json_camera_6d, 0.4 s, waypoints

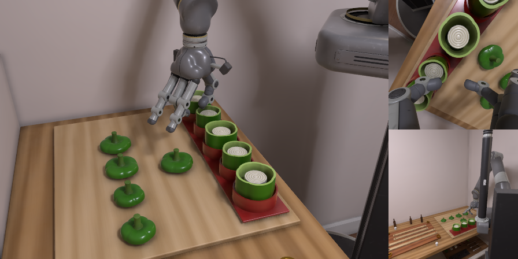R 0 -50 1020, -1 87 49, -63 37 -68, 46, tips 0 -36 158, 30 124 157, 0 33 160, -30 125 157. Base. Camera 569, -1 -87 -50
{"arm": {"position": [0.000, -0.050, 1.020], "rotation": [0.774, 0.314, -0.550, -0.633, 0.372, -0.679], "gripper": 0.046, "thumb": [0.000, -0.036, 0.158], "index": [0.030, 0.124, 0.157], "middle": [0.000, 0.033, 0.160], "ring": [-0.030, 0.125, 0.157]}, "base": [0.000, 0.000, 0.000]}

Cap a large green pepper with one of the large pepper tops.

{"arm": {"position": [-0.120, 0.012, 0.944], "rotation": [0.774, 0.312, -0.551, -0.633, 0.361, -0.685], "gripper": 0.046, "thumb": [0.000, -0.036, 0.158], "index": [0.030, 0.124, 0.157], "middle": [0.000, 0.033, 0.160], "ring": [-0.030, 0.124, 0.157]}, "base": [0.000, 0.000, 0.000]}
